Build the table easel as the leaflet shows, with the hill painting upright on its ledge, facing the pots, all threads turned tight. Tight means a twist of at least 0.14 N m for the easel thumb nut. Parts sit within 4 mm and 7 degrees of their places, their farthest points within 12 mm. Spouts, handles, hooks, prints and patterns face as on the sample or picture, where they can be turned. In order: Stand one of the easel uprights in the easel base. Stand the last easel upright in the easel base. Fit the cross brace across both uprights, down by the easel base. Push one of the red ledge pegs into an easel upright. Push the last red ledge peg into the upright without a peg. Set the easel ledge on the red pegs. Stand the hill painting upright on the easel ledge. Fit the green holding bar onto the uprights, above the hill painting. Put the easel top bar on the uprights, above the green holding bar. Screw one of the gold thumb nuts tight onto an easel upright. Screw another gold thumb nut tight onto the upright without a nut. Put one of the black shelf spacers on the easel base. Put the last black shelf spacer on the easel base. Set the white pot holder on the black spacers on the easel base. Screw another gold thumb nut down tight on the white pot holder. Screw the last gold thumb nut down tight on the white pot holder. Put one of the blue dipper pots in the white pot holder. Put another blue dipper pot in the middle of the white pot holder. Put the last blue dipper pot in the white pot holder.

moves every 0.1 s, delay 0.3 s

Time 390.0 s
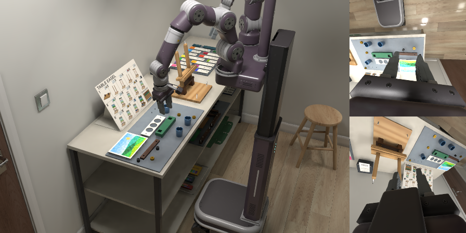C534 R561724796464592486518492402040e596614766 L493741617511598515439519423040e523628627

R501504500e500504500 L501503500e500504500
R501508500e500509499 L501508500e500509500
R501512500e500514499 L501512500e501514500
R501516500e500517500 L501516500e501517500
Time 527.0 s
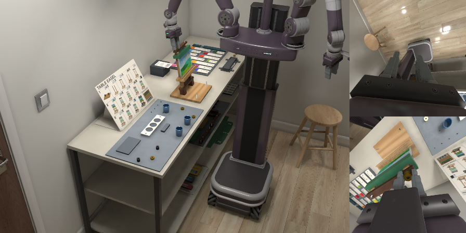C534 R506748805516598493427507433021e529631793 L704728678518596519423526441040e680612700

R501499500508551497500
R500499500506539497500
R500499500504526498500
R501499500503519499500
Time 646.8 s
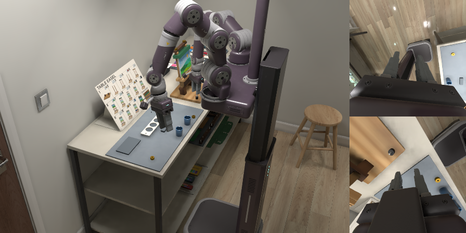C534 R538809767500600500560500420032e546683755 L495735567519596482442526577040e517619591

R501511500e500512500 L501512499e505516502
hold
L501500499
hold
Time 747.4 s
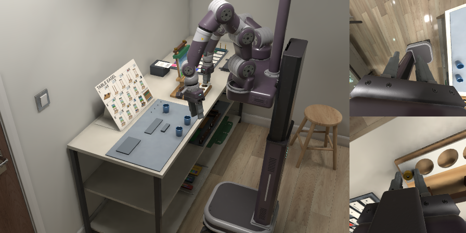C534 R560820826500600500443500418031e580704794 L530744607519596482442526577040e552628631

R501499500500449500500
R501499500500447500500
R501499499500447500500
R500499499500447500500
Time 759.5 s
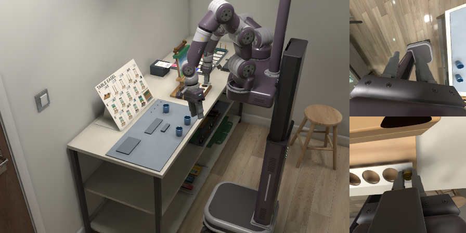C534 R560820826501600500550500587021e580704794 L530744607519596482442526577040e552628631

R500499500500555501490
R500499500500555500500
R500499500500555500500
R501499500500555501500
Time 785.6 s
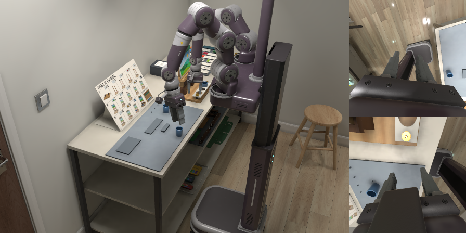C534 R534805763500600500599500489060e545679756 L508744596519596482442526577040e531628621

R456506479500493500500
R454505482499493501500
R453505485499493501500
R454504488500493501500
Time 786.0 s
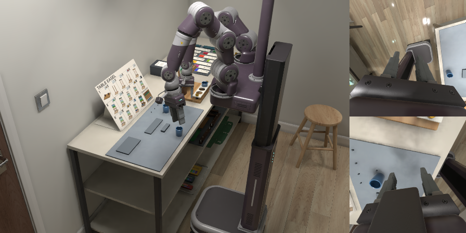C534 R518808754501600501600499499060e537683746 L508744596519596482442526577040e531628621

R458504490500494501500
R467503492499496501500
R478502494499497501500
R489500497
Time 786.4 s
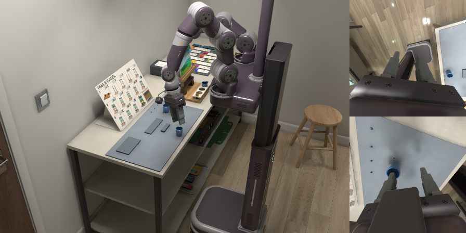C534 R498810748501600500600499509060e530691739 L508744596519596482442526577040e531628621

hold
hold
hold
R501506502500500500497
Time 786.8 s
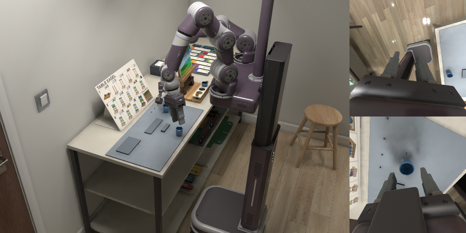C534 R492811746500600500599500512060e528694738 L508744596519596482442526577040e531628621

R500514503501500500500
R500518502
R500518501
R501518501
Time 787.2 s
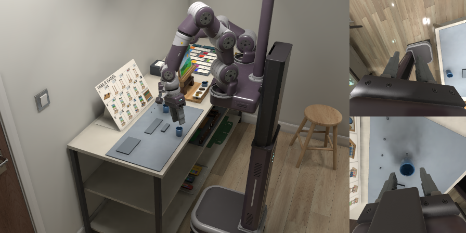C534 R492814747500600500599500512057e528697738 L508744596519596482442526577040e531628621

R502515501
R501509500
hold
hold
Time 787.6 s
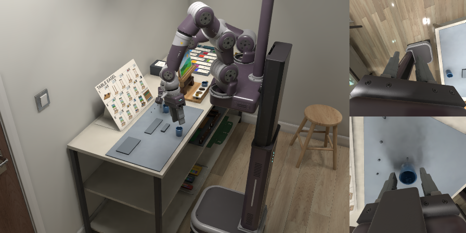C534 R491822747500600500599500511057e528705738 L508744596519596482442526577040e531628621

R502499500500500501481
hold
R501499501500500500500
hold
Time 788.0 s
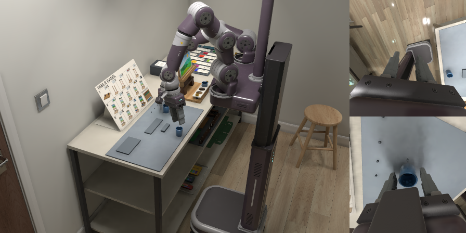C534 R491822747500600501599500511052e528706738 L508744596519596482442526577040e531628621

R501498500
R501492500
R501485500
R501480500
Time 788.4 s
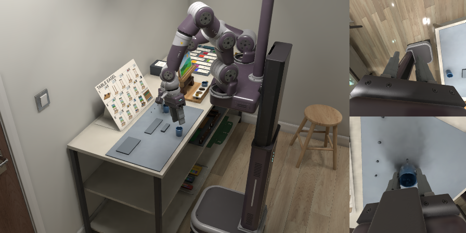C534 R492822747500600501599500511040e528706738 L508744596519596482442526577040e531628621

R502478500
R502481500
R501485501
R501492501
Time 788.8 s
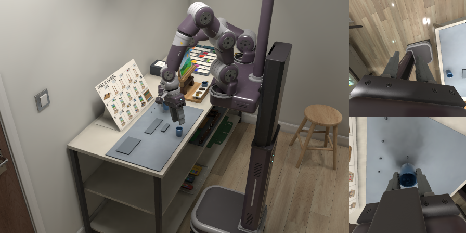C534 R491815747499600501599500511040e528698738 L508744596519596482442526577040e531628621

hold
hold
R512498503500503500500
R524497507500506500500
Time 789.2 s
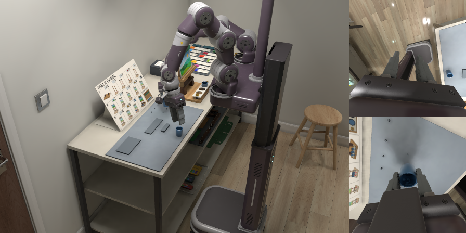C534 R491811747500600501599500511040e528695738 L508744596519596482442526577040e531628621

R536496511500509500500
R544496513500512500500
R549496516500513500500
R550496518500514500500
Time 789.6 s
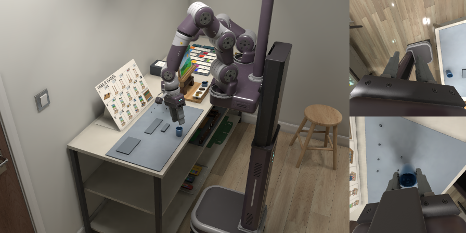C534 R500810750500600501600500503040e531690741 L508744596519596482442526577040e531628621

R548496521500515499500
R546495524500515499500
R542495526500515500500
R536496525500514500500
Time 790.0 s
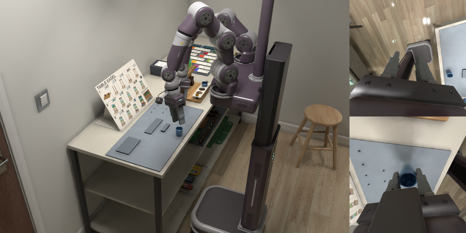C534 R520809757499600500598501483040e538684749 L508744596519596482442526577040e531628621

R526497520500511499500
R517497514500508499500
R513497512500506500500
R513497514500507500500
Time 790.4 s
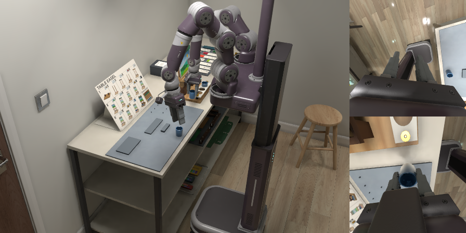C534 R535807767500600500593500464040e547681759 L508744596519596482442526577040e531628621

R519497523500511500500
R524495533500515500500
R525494541500518500500
R521494546500519500500
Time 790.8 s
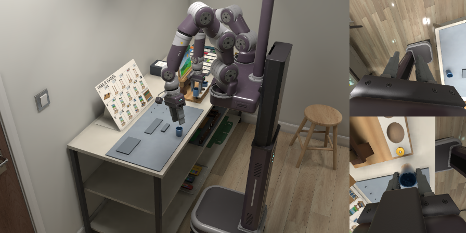C534 R541806774500600500588500452040e552680765 L508744596519596482442526577040e531628621

R516494547500519500500
R510493544500517499500
R506494535501514499500
R503496525501509500500
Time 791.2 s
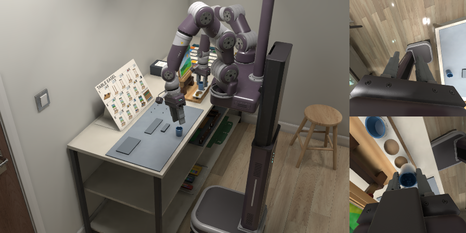C534 R550804793499600499572500430040e562680776 L508744596519596482442526577040e531628621

R502498513501505500500
hold
hold
hold
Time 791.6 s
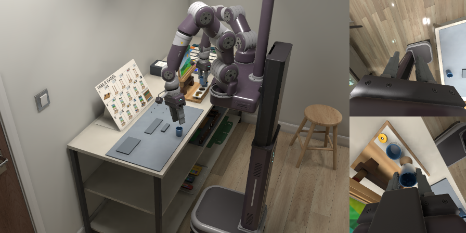C534 R551803804500600500560500420040e565681780 L508744597519596482442526577040e531628621

hold
hold
R500499498
hold
hold
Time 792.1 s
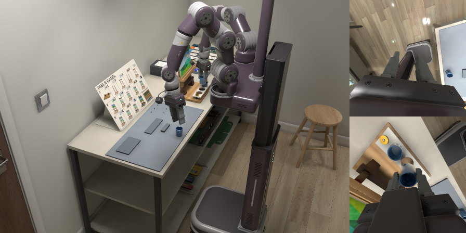C534 R551803804500600500560500420040e565681780 L508744596519596482442526577040e531628621

hold
R501507500
R501516501
R500519501
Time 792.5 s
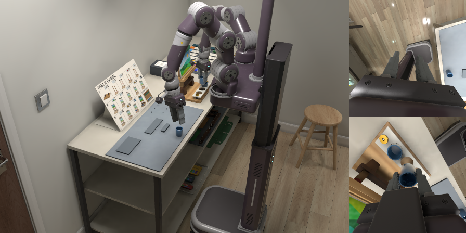C534 R551803804500600500560500420040e565681780 L508744596519596482442526577040e531628621

R500518501
R500514500
R501510499
hold
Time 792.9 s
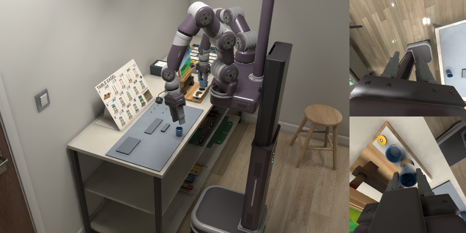C534 R551809804500600500560500420040e564688781 L508744596519596482442526577040e531628621

R501501499
hold
hold
hold
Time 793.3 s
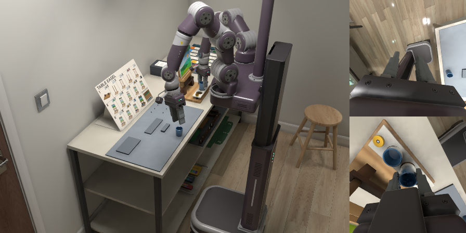C534 R551813804500600500560500420040e564691782 L508744596519596482442526577040e531628621

R501501500
R501503500
R501504500
R500504500
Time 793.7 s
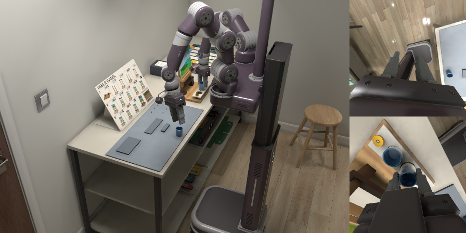C534 R551814804500600500560500420040e564691782 L508744596519596482442526577040e531628621

R501504499
R501504499
R501504499
R501505499
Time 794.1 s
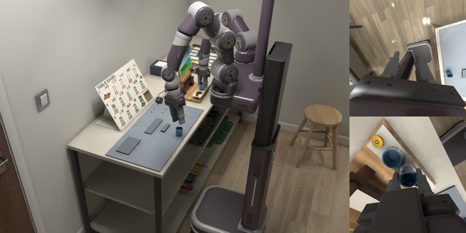C534 R551816804500600500560500420040e564693782 L508744596519596482442526577040e531628621

R501505499
R500504500
R500504500
R501504499
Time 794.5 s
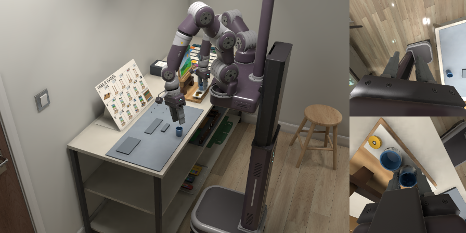C534 R551818804500600500560500420040e564696782 L508744596519596482442526577040e531628621

R501504499
R501499499
hold
hold
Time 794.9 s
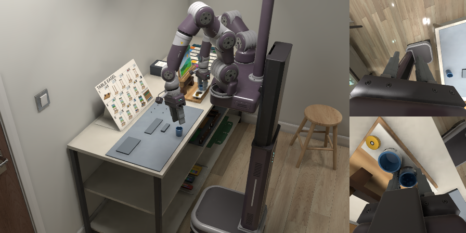C534 R551820804500600500560500420041e564697782 L508744596519596482442526577040e531628621

R500499500
hold
hold
R501499500500500500516
hold
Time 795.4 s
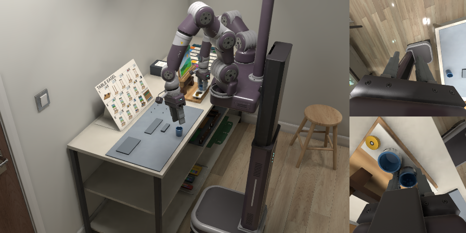C534 R550820804500600500560500420040e564697782 L508744596519596482442526577040e531628621

hold
hold
R501497499
R501489499
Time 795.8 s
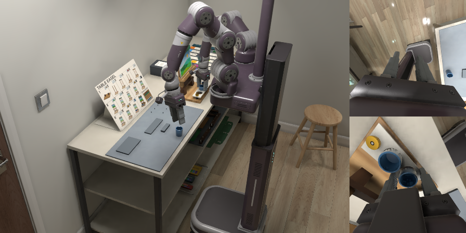C534 R551820804500600500560500420056e564697782 L508744596519596482442526577040e531628621

R500479498500499500504
R499476492500497500500
R496479483500494500500
R490487469500489500500
R486495456499484500500
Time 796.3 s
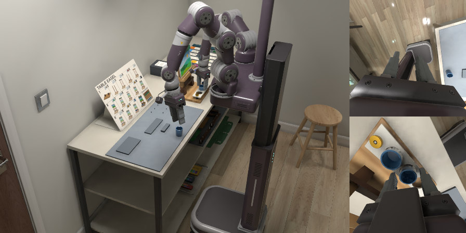C534 R550814804500600500561500421060e563690781 L508744597519596482442526577040e531628621

R484499449499481500500
R483500447500480500500
R483500447500480500500
R484501447499480500500e479499465
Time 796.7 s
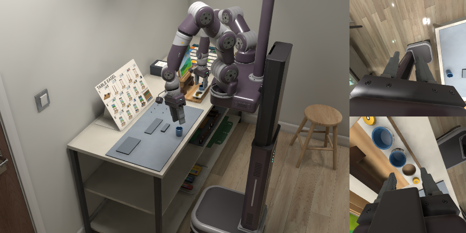C534 R546810790500600500575500434060e556684773 L508744596519596481442526577040e531628621

R484501447499480500500e486501458 Le501501501
R483500447500481500500e491501453 Le499500500
R483499447500481500500e492501453
R483500446499480500500e492502455 Le500501500
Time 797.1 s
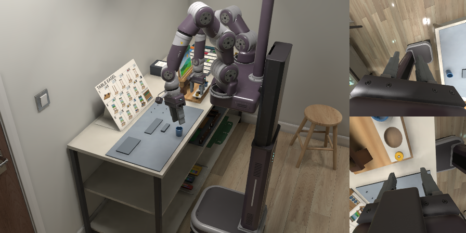C534 R539810767500600500591500459060e548684757 L508744596519596481442526577040e531629621

R483500446499480500500e488502457
R483500447499480500500e488501458 Le498500500
R483500447499480501500
R484500446499481501500
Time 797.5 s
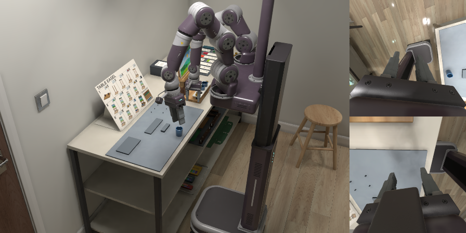C534 R532810745500600500599500486060e544684738 L508744596519596482442526577040e531629621

R484500446499481500500
R484500447499480500500
R484500447499480500500
R483500447499480500500
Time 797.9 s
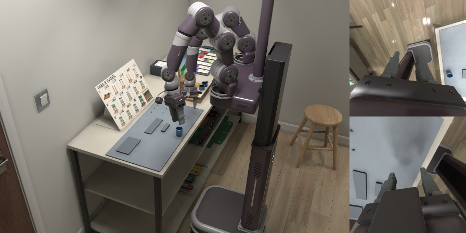C534 R525810722500600501599500515060e540685720 L508744596519596482442526577040e531629621

R484499448499481501500
R485499452499482501500
R489500461499486500500
R493500473499490500500
